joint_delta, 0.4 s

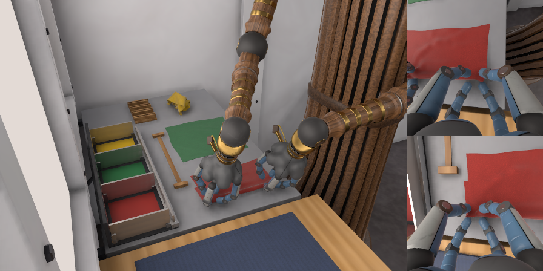R joints -19 26 -37 61 1 -90 -75, 582 90 28, 11 -26 -96, -58 76 -27, 33, tips 0 -27 179, 26 0 179, 0 26 179, -26 0 179. L joints -16 -24 10 109 31 -79 39, 375 121 30, 8 -45 -89, -81 -55 21, 32, tips 0 26 179, 25 0 179, 0 -26 179, -26 0 179. Torso joints 605. Base. Camera 992 818 794, -39 -74 -54, -88 48 -2

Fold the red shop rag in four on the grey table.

R519484533574516449552545t500477500i524500500m500523500r477500500 L484487541557502460409547t500523500i525500500m500476500r476500500 B500500500
